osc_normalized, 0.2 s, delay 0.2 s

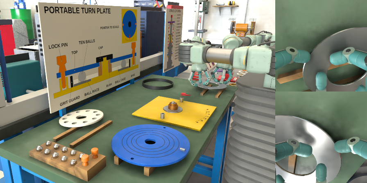R 408 -218 32, 9 15 -99, -99 7 -8, 37, tips 0 -24 132, 27 16 137, -20 12 132. L 483 -113 33, -10 -14 -98, 45 -89 9, 34, tips 0 24 133, 23 -14 136, -21 -12 133. Base. Camera -100 1143 424, 61 -73 -31, -76 -65 1

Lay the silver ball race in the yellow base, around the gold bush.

[0.000, 0.003, 0.038, 0.000, 0.000, 0.000, 0.70, 0.000, 0.000, 0.000, -0.015, -0.007, -0.013, 0.000, 0.000, 0.000, 0.000, 0.002, 0.035, 0.000, 0.000, 0.000, 0.73, 0.000, 0.000, 0.000, -0.002, 0.007, -0.009, 0.000, 0.000, 0.000, 0.000, 0.000, 0.000]
